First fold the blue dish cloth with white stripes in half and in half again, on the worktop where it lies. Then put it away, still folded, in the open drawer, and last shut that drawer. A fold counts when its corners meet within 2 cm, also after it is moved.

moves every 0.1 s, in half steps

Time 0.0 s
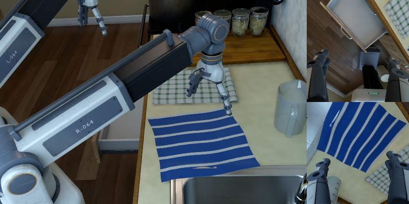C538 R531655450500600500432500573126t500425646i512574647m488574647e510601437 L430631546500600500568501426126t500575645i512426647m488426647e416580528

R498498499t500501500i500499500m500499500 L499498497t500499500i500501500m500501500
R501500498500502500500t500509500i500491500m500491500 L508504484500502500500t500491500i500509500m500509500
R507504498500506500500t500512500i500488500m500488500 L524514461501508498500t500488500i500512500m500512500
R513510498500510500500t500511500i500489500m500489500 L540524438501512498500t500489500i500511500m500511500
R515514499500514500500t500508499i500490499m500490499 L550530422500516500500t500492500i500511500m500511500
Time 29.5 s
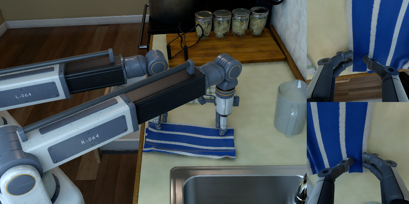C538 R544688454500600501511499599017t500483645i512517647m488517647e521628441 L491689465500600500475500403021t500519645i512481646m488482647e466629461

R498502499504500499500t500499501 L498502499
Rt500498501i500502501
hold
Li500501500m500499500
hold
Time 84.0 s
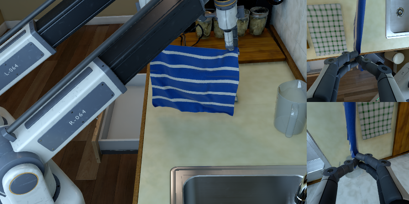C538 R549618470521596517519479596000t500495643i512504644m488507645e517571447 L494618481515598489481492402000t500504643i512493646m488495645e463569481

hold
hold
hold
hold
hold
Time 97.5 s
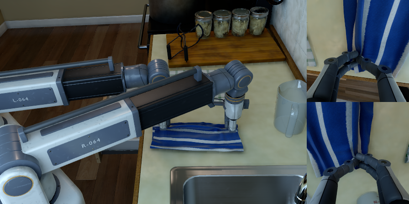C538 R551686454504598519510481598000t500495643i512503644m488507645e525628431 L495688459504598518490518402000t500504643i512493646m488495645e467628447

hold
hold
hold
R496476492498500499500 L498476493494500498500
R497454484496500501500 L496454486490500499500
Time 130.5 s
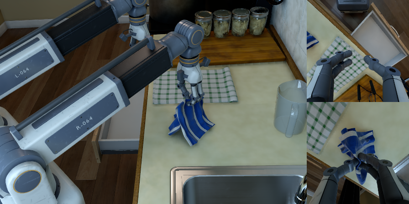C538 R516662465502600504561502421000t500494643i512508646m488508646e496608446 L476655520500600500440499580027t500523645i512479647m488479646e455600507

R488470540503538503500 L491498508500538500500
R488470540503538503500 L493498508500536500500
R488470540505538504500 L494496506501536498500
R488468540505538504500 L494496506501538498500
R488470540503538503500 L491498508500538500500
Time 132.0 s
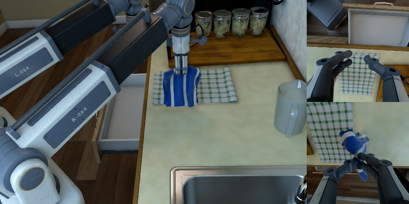C538 R511648487501599510496510401000t500494643i512508645m488508646e494595463 L473655525500600500505500600027t500523645i512479647m488479646e452600511

hold
hold
hold
hold
hold
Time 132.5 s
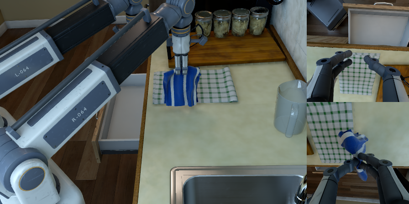C538 R511648487501599510496510401000t500494643i512508645m488508646e494595463 L473655525500600500504500600027t500523645i512479647m488479646e452600511

hold
hold
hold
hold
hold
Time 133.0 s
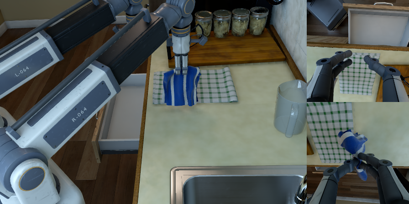C538 R511648487501599510496510401000t500494643i512508645m488508646e494595463 L473655525500600500504500600027t500523645i512479647m488479646e452600511

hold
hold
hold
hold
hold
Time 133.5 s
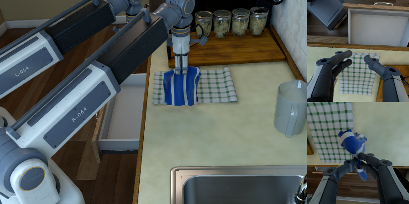C538 R511648487501599510496510401000t500494643i512508645m488508646e494595463 L473655525500600500504500600027t500523645i512479647m488479646e452600511

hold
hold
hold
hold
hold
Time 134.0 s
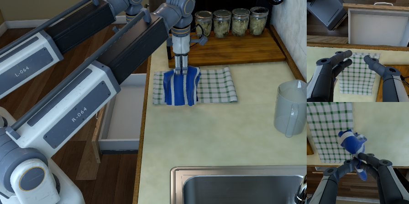C538 R511648487501599510496510401000t500494643i512508645m488508646e494595463 L473655525500600500504500600027t500523645i512479647m488479646e452600511

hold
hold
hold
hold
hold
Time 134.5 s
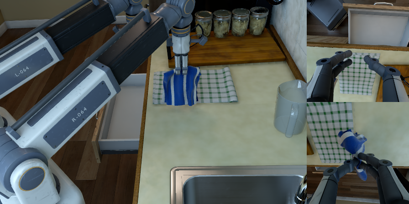C538 R511648487501599510496510401000t500494643i512508645m488508646e494595463 L473655525500600500504500600027t500523645i512479647m488479646e452600511

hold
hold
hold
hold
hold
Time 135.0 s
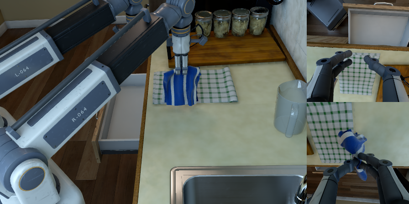C538 R511648487501599510496510401000t500494643i512508645m488508646e494595463 L473655525500600500504500600027t500523645i512479647m488479646e452600511

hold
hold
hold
R498520487504500501500
R496544473508502501500
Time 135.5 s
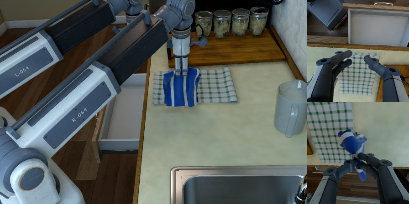C538 R511650486500599512496512401000t500494643i512508645m488508646e494596462 L473655525500600500504500600027t500523645i512479647m488479646e452600511

R496562456511502499500
R495564446513500498500
R496562437517500499500
R495560433521500501500
R496558431521500501500
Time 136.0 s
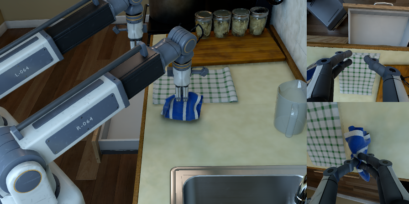C538 R511665474500597524496524403000t500494643i512508645m488508646e491611443 L473655525500600500504500600027t500523645i512479647m488479646e452600511

R495556429520500498500
R496552431520500498500
R496550431520500498500
R495546433517500499500
R496544431517500499500
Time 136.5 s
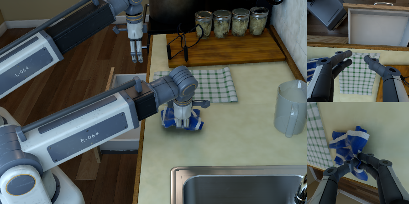C538 R510680455501591541496541409000t500494643i512508645m488508646e487625420 L473655525500600500504500600027t500523645i512479647m488479646e452600511

R496536431517500499500
R495530433515500499500
R496518437510500501500
R497510446508500503500
R498504468
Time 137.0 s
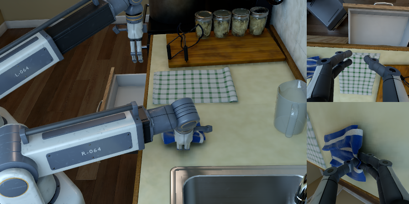C538 R509686440501586551496551414000t500494643i512508645m488508646e485633402 L473655525500600500504500600027t500523645i512479647m488479646e452600511

R498500487
hold
hold
hold
R497496501t500506497i500495498m500494498
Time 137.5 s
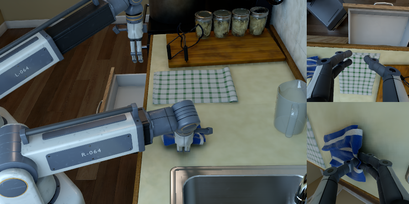C538 R509686440500586551496551414000t500494643i512508645m488508646e485634401 L473655525500600500504500600027t500523645i512479647m488479646e452600511

R499494504t500497500i500502500m500502500
R498494506t500487502i500511501m500511501
R498494506t500484502i500514501m500514501
R498494506t500486502m500512501
R498494506
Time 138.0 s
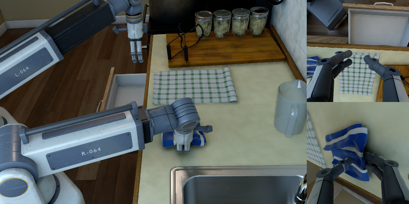C538 R509685441500586551496551414025t500478646i512521647m488521647e485633402 L473655525500600500504500600027t500523645i512479647m488479646e452600511

R498494506t500497500
R499490504
R499474496
R499458489t500499500i500501500m500501500
R499452496498498499500
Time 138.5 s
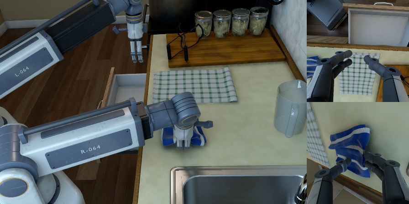C538 R510680441500586551496551414029t500476646i512522647m488522647e485630402 L473655525500600500504500600027t500523645i512479647m488479646e452600511

R502458507496494499500
R503468516489484496500
R504478520481474494500
R503484522477468492500
R502488524475466492500
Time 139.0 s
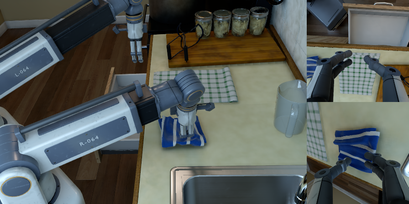C538 R510674445496592538514538409030t500476646i512523647m488523647e489622410 L473655525500600500504500600027t500523645i512479647m488479646e452600511

R502488526476466490500
R503488528476468490500
R502488530477468492500
R502490532475468492500
R504492533475468492500
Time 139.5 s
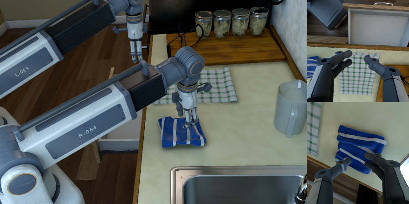C538 R511672452496599516543516411030t500476646i512523647m488523647e493616427 L473655525500600500504500600027t500523645i512479647m488479646e452600511

R504494533478468490500
R502496530478468490500
R502496532480468491500
R502498532487464496500
R502500530494460498500
